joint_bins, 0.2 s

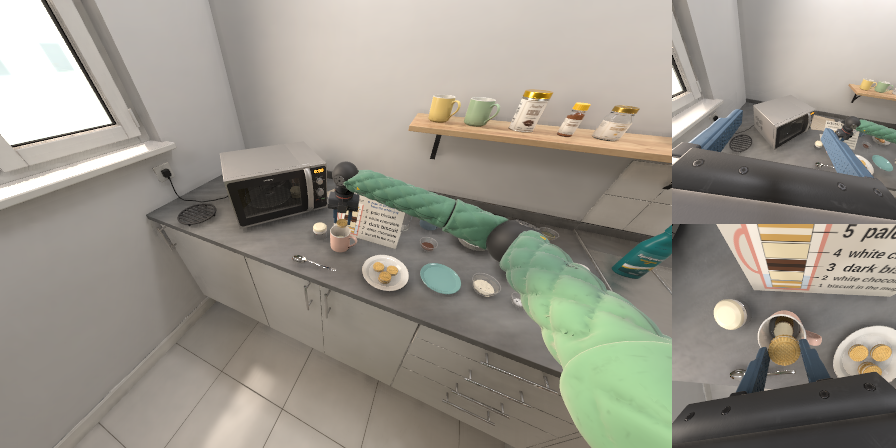R joints 70 27 -73 91 -113 93 69, 854 -39 1049, 10 2 -99, -16 -99 -4, 42. L joints 25 60 43 129 -96 86 5, 516 563 1586, 93 -30 -21, -32 -94 -12, 110. Torso joints 820. Base. Head -1 38. Camera 150 4 1591, 78 -2 -62, -2 -100 0

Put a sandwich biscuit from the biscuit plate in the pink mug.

127 122 126 115 136 134 122 92 128 128 128 128 128 128 128 255 128 128 128 128 128 128
